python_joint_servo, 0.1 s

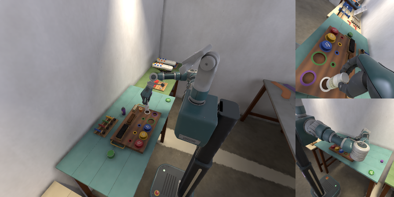R joints 20 76 -29 107 108 -67 -65, 414 -280 948, 1 0 -100, 17 99 0, 21, tips 14 29 124, 24 65 125, 6 66 125, -10 43 56, -22 42 51. Torso joints 752. Base. Camera 84 564 1754, 28 -71 -64, -92 -39 3
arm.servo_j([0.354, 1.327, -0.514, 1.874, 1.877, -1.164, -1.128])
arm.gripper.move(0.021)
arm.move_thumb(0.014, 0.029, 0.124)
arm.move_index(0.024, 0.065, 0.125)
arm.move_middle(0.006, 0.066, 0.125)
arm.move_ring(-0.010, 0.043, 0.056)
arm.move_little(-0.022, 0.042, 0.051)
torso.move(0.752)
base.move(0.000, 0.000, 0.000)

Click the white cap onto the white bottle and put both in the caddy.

arm.servo_j([0.278, 1.338, -0.510, 1.854, 1.922, -1.097, -1.212])
arm.gripper.move(0.006)
arm.move_thumb(0.017, 0.054, 0.115)
arm.move_index(0.022, 0.053, 0.122)
arm.move_middle(0.006, 0.052, 0.120)
arm.move_little(-0.022, 0.042, 0.050)
